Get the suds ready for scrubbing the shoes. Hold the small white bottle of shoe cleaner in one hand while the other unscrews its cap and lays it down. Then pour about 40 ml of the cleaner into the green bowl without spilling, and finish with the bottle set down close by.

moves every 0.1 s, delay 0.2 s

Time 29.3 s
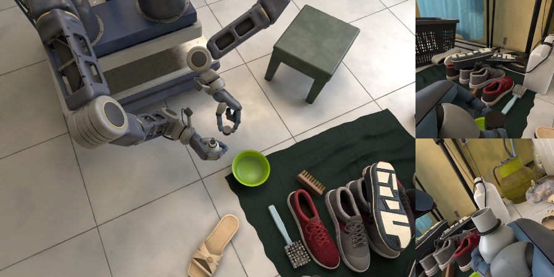C567 R511713334598516507507496400000t513536600i518542602m505535600r491538599e435642322 L515689343491564424401500512012t513478604i513445605m506462553r492464547e552629424

L554498540500487500500e494477551
L554498539500487500500e492478547
L553497540500487500500
R500500499500500501500 L553498541500487500500
R505501496 L551497544500486500500e485482538
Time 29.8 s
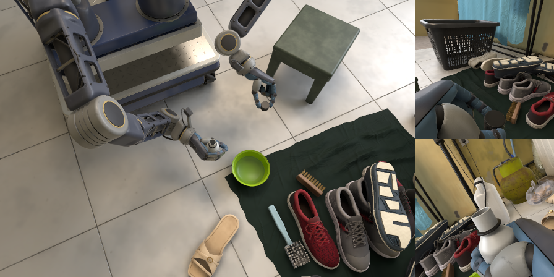C567 R511713334598516507507496400000t513536600i518542602m505535600r491538599e435642322 L544689364509564424401500488011t512478604i512445605m506462553r492464547e551617452

R512504492500498500500 L548497546500486500500
R518507489500497500500 L544498549500486500500
R521508486500496500500 L541497552500487499500
R523510486500496500500 L537497556500486499500e480488532
R523510485500496500500 L532497559500486500500e478490531
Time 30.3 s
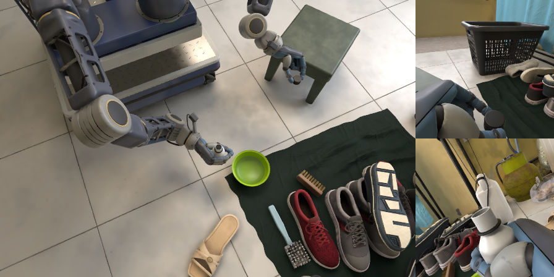C567 R517716330598517510510496401000t513536600i518542602m505535600r491538599e437642323 L571688388528564428407500464011t512478604i512445605m506462553r492464547e543607472

R523510485500496500500 L528498561500487500500e477489530
R523509485500496500500 L524498561500487500500e477490527
R523509485500496501500 L520501555500488500500e484489516
R522509486500496501500 L516507546500490500500e492491507
R519507487500497500500 L511517531500494500500e499506503
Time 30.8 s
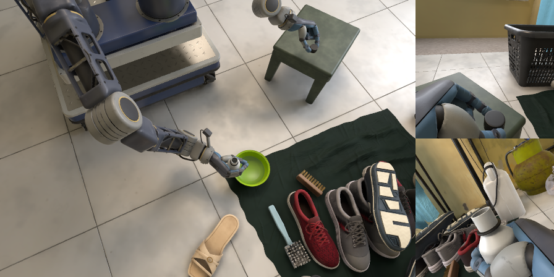C567 R529721322597516518518497402000t513536600i518542602m505535600r491538599e442646327 L588687420544564437418500442011t512478604i512445605m506462553r492464547e532601488

R514505491500498500500 L506526517500497500500
R507503495 L502527506
L500522501
L500512500
L500504500
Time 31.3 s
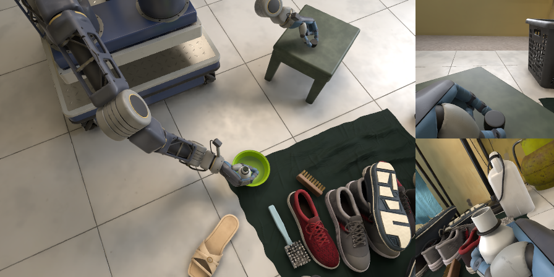C567 R537725318596516522523497403000t513536600i518542602m505535600r491538599e446650331 L592698432549564441423500436011t512478604i512445605m506462553r492464547e530605490

R500498500
hold
hold
L500500500
L500502500
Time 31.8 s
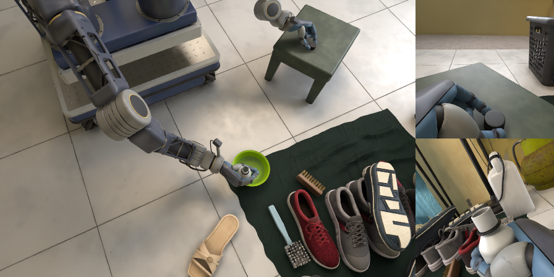C567 R537725318596517522522497403000t513536600i518542602m505535600r491538599e446650331 L592701432549564441423500436011t512478604i512445605m506462553r492464547e531609490

L500504500
L500504500
L499504500
L499499500
Lt500486496
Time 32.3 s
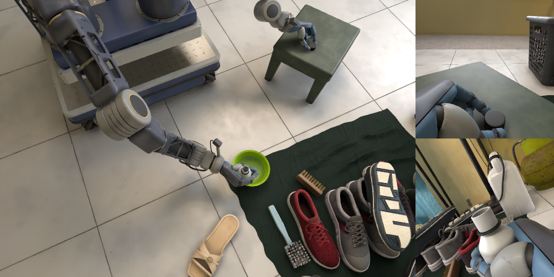C567 R537725318596517521522497403000t513536600i518542602m505535600r491538599e446650331 L592702432549564441423500436011t513478604i513445605m506462553r492464547e531610490

L500499500
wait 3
Lt500492498i501508498
Lt500499500i500501500
Lt500502500i500498500
Lt500504500i500496500
Lt500509500i500491500m500501502r500501502
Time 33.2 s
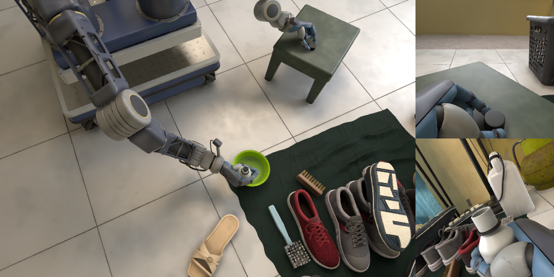C567 R537725318596517521522497403000t513536600i518542602m505535600r491538599e446650331 L592701432549564441423500436013t513479604i512444605m506462553r492464547e531610490

Lt500514500i500486500m500501505r500501504
Lt500514500i500485500r500502506
Lt500507500i501488499m500500505r500502505
Lt500501500m500500505r500501505
Lt500498500i500501500
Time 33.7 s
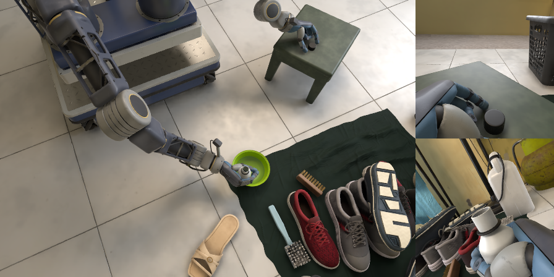C567 R537725318596517521522497403000t513536600i518542602m505535600r491538599e446650331 L592702432549564441423500436034t513493604i513428605m506463558r492466551e531610490

R500499500499500501500 Li500505500
R500499500496500503500 Li499505501
R500500499493500506500t500524487r500497498 Li500503500
R500501499490500508500
R500502499487500510500 L499495501t500499500i500501500
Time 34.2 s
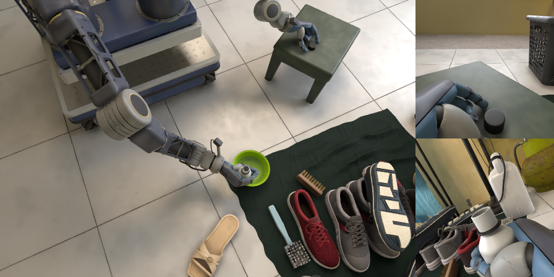C567 R537725317595522520523493403000t513536600i518542602m505535600r490538599e447649331 L592702432549564441423500436033t513492604i513429605m506463562r492466555e531610490

R500502500486500512500 L499488501
R501502499485500512500 L498478502
R500503499485500511500 L497467503e496465496
R500503500485500511500 L496459505499500499500e494453493
R499503500485500512500 L495454506498500498500e493447487
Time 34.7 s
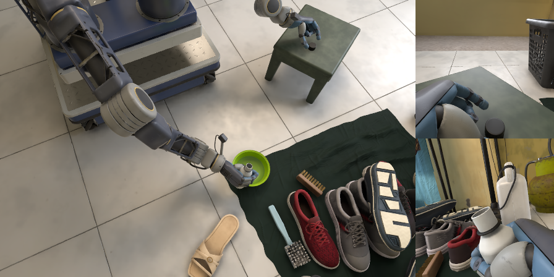C567 R537728317589543513525475407000t513535600i518542602m505535600r490537598e451645332 L592695432549564441423500436032t513491604i513430605m506463562r492466555e530605490

R500503501485500512500 L494454507497500497500e489448487
R500504500484500511500r501499500 L494456507497500497500e487452485
R501505500484500511500 L494464506497500497500e488459485
R500506500485500511500 L496473504497500498500e491471487
R500506501485500511500 L497484503498500499500e493484494
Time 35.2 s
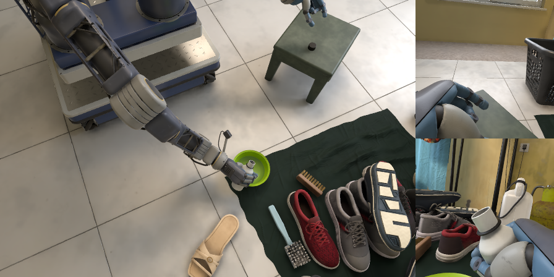C567 R536731316578562498533456416000t513535600i518542602m505535600r490538599e457641335 L589672436552560439423500436032t513491604i513430605m506463562r492466555e525579484

R500506501485500511500
R500505500485501512500
R499504499485501512500 L500499500
R498502498485500511500
R498501497485500510500
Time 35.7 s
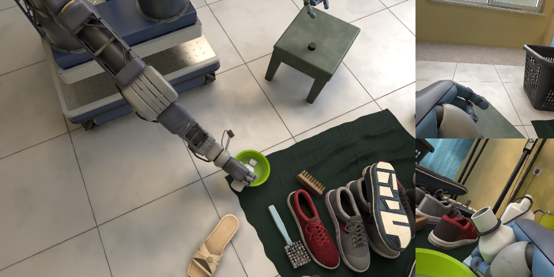C567 R536735316563575479544443430000t513535600i518542602m505535600r491538599e463641341 L588667436552558437423500436032t513491604i513430605m506463562r492466555e522570481

R498501497487500509500
R498500498491500507500
R499499499495500504500
R500499500t505530481i498483491m500497499r500500501
hold
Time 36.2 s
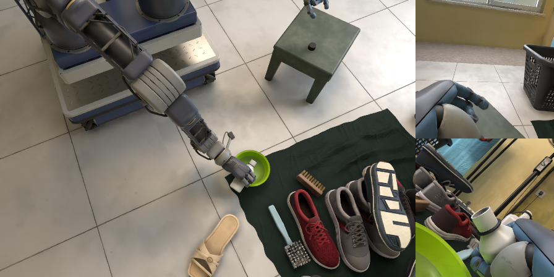C567 R534736314551577462553437444000t513535600i518542602m505535600r491538599e468640345 L588667436552558437423500436032t513491604i513430605m506463562r492466555e522570481

hold
hold
hold
Rt505530481i498481490m500497498r500497499
hold
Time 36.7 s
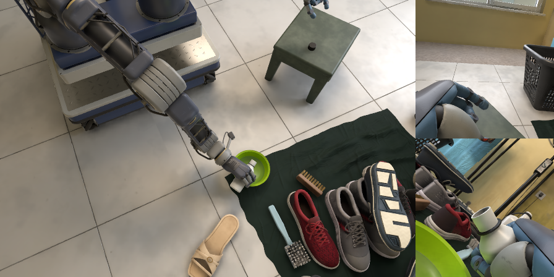C567 R534736314551577462554437444000t514536600i518543602m504534600r490540601e468640346 L588667436552558437423500436032t513491604i513430605m506463562r492466555e522570481

hold
R500499500498500502500
R500499500495500503500
R499498500494500504500
R498498500494500505500
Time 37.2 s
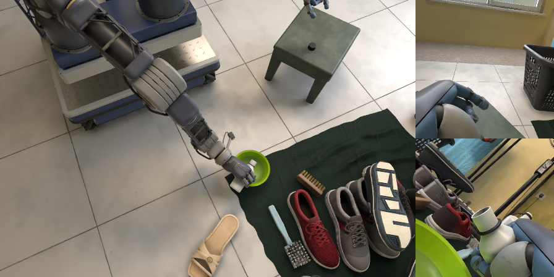C567 R534736314549577460555437445000t514536600i518543603m504533600r490539600e468640346 L588667436552558437423500436032t513491604i513430605m506463562r492466555e522570481

R499498500493499505500
R500499500493499505500
R500499499493500505500
R499498499493500505500
R499499500493500505500
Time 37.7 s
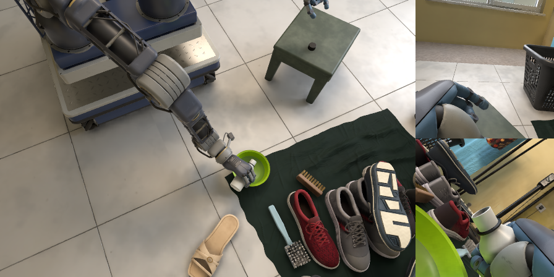C567 R534736313543576452561436453000t514536600i518543603m504533600r490539600e471640349 L588667436552558437423500436032t513491604i513430605m506463562r492466555e522570481

R500499501494500505500
R499499500494500504500
R499498500495500503500
R500499500
hold
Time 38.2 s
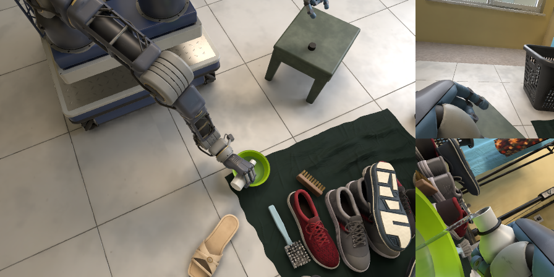C567 R533736313537573443567436461000t514536600i518543603m504533600r490539600e473641352 L588667436552558437423500436032t513491604i513430605m506463562r492466555e522570481

hold
hold
hold
hold
hold
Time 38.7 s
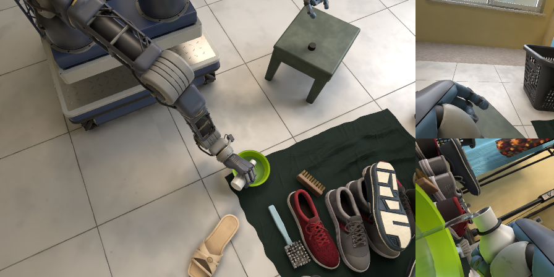C567 R533736313536573442567436462000t514536600i518543603m504533600r490539600e473641352 L588667436552558437423500436032t513491604i513430605m506463562r492466555e522570481

hold
hold
hold
hold
hold
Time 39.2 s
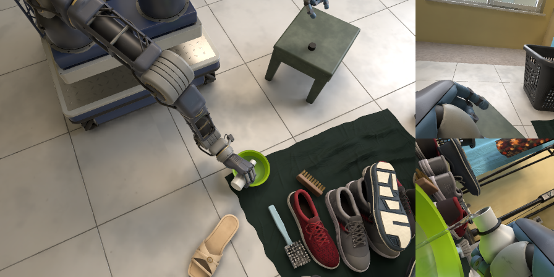C567 R533736313536573442567436462000t514536600i518543603m504533600r490539600e473641352 L588667436552558437423500436032t513491604i513430605m506463562r492466555e522570481

hold
hold
hold
hold
hold
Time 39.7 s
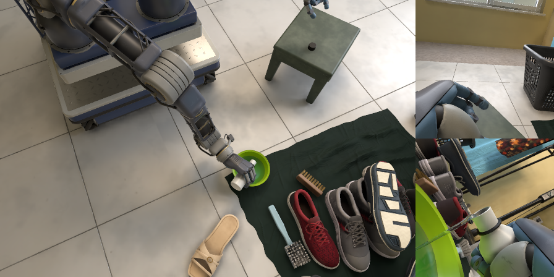C567 R533736313536573442567436462000t514536600i518543603m504533600r490539600e473641352 L588667436552558437423500436032t513491604i513430605m506463562r492466555e522570481

hold
hold
hold
hold
hold
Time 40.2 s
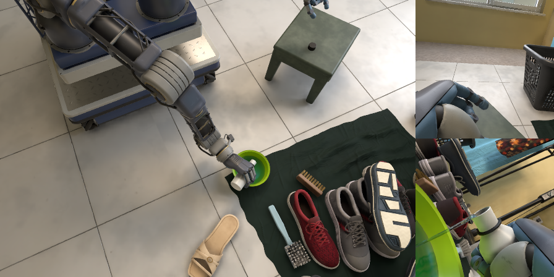C567 R533736313536573442567436462000t514536600i518543603m504533600r490539600e473641352 L588667436552558437423500436032t513491604i513430605m506463562r492466555e522570481

hold
hold
hold
hold
hold
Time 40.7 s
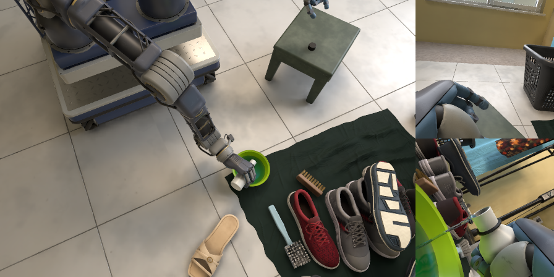C567 R533736313536573442567436462000t514536600i518543603m504533600r490539600e473641352 L588667436552558437423500436032t513491604i513430605m506463562r492466555e522570481

hold
hold
hold
hold
hold
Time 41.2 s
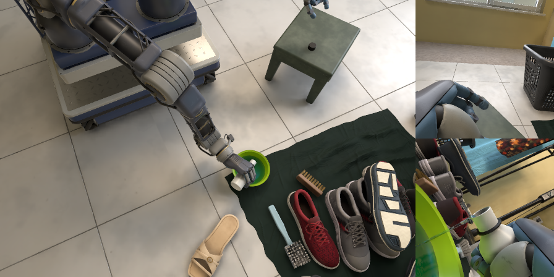C567 R533736313536573442567436462000t514536600i518543603m504533600r490539600e473641352 L588667436552558437423500436032t513491604i513430605m506463562r492466555e522570481

hold
hold
hold
hold
hold
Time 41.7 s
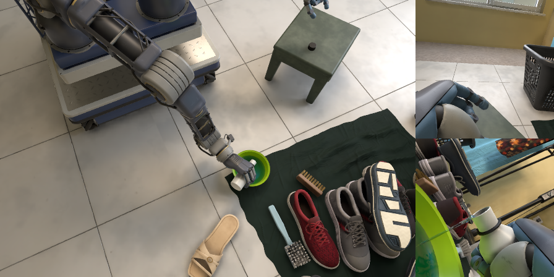C567 R533736313536573442567436462000t514536600i518543603m504533600r490539600e473641352 L588667436552558437423500436032t513491604i513430605m506463562r492466555e522570481

hold
hold
hold
hold
hold
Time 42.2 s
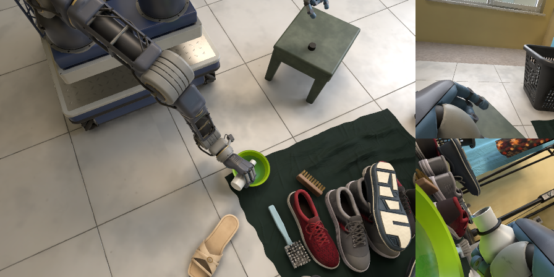C567 R533736313536573442567436462000t514536600i518543603m504533600r490539600e473641352 L588667436552558437423500436032t513491604i513430605m506463562r492466555e522570481

hold
hold
hold
hold
hold
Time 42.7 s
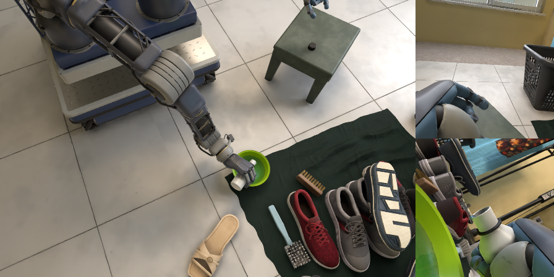C567 R533736313536573442567436462000t514536600i518543603m504533600r490539600e473641352 L588667436552558437423500436032t513491604i513430605m506463562r492466555e522570481

hold
hold
hold
hold
hold
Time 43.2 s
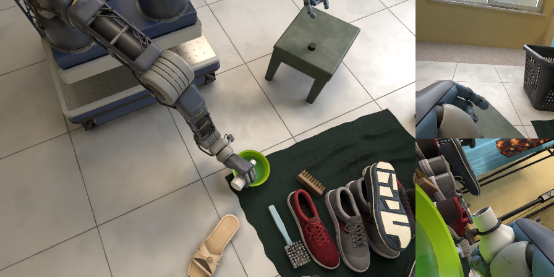C567 R533736313536573442567436462000t514536600i518543603m504533600r490539600e473641352 L588667436552558437423500436032t513491604i513430605m506463562r492466555e522570481

hold
hold
hold
hold
hold
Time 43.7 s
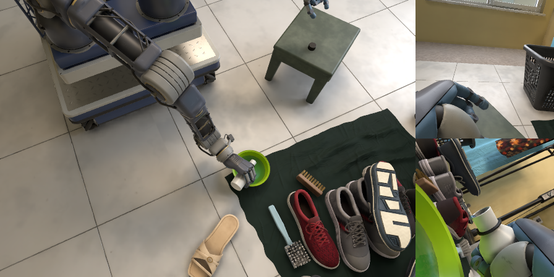C567 R533736313536573442567436462000t514536600i518543603m504533600r490539600e473641352 L588667436552558437423500436032t513491604i513430605m506463562r492466555e522570481

hold
hold
hold
hold
hold
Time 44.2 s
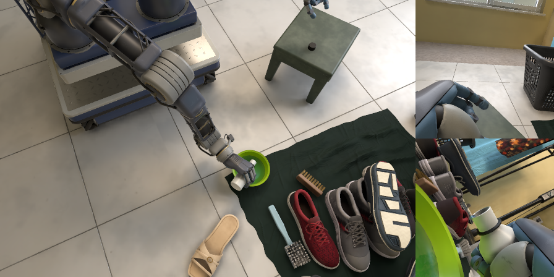C567 R533736313536573442567436462000t514536600i518543603m504533600r490539600e473641352 L588667436552558437423500436032t513491604i513430605m506463562r492466555e522570481

hold
hold
hold
hold
hold
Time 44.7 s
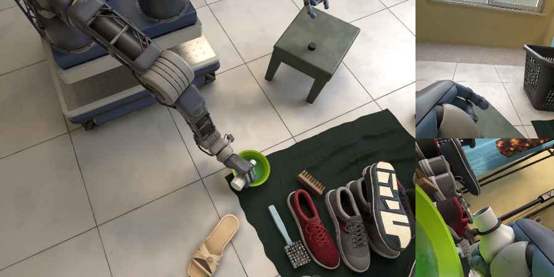C567 R533736313536573442567436462000t514536600i518543603m504533600r490539600e473641352 L588667436552558437423500436032t513491604i513430605m506463562r492466555e522570481

hold
hold
hold
hold
hold
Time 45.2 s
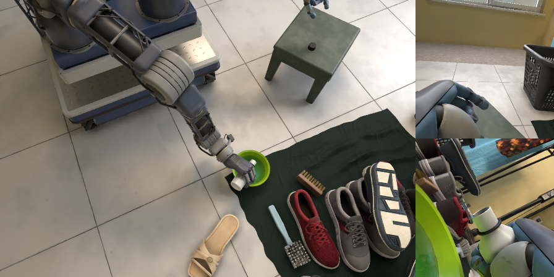C567 R533736313536573442567436462000t514536600i518543603m504533600r490539600e473641352 L588667436552558437423500436032t513491604i513430605m506463562r492466555e522570481

hold
hold
hold
hold
hold
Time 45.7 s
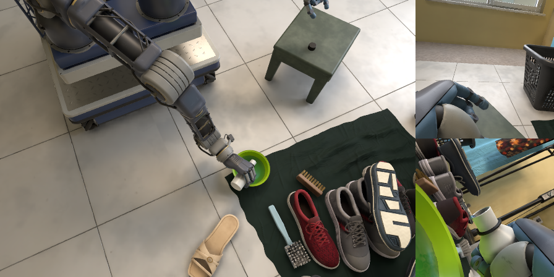C567 R533736313536573442567436462000t514536600i518543603m504533600r490539600e473641352 L588667436552558437423500436032t513491604i513430605m506463562r492466555e522570481

hold
hold
hold
hold
hold
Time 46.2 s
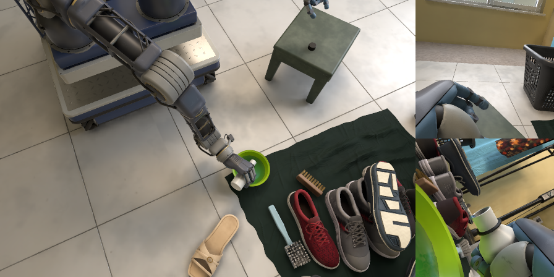C567 R533736313536573442567436462000t514536600i518543603m504533600r490539600e473641352 L588667436552558437423500436032t513491604i513430605m506463562r492466555e522570481

R499498500498499501500
R499497500497499502500
R500497500497500503500
R500496500497501503500
R500496500496500502500
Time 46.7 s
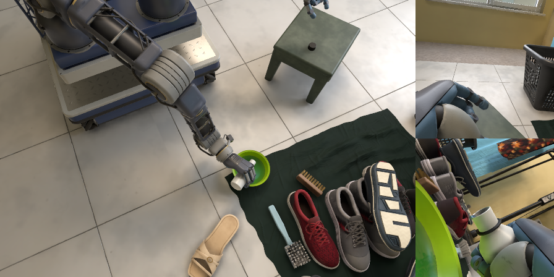C567 R533736313535572440569437464000t514536600i518543603m504533600r490539600e473641352 L588667436552558437423500436032t513491604i513430605m506463562r492466555e522570481

R500496500496500502500
R500497500496500503500
R500496500497500503500
R500497500497500502500
R500497500497500502500
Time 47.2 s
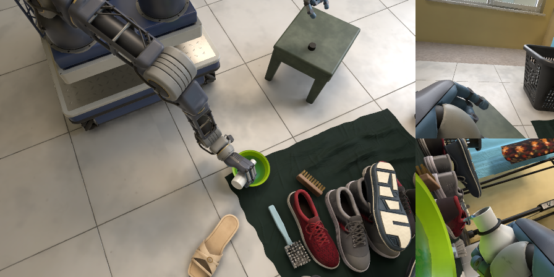C567 R533734312531570435572438468000t514536600i518543603m504533599r490539600e475640354 L588667436552558437423500436032t513491604i513430605m506463562r492466555e522570481

hold
hold
hold
hold
hold
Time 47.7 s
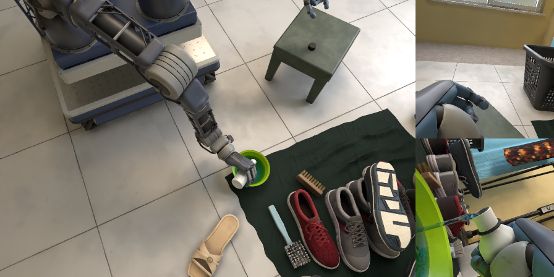C567 R533734312529568433573439470000t514536600i518543603m504533599r490539600e475639355 L588667436552558437423500436032t513491604i513430605m506463562r492466555e522570481

hold
hold
hold
hold
hold
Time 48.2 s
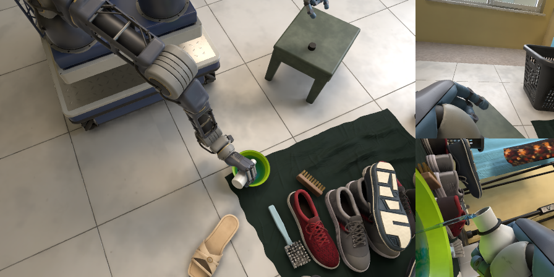C567 R533734312529568433573439470000t514536600i518543603m504533599r490539600e475639355 L588667436552558437423500436032t513491604i513430605m506463562r492466555e522570481

hold
hold
hold
hold
hold
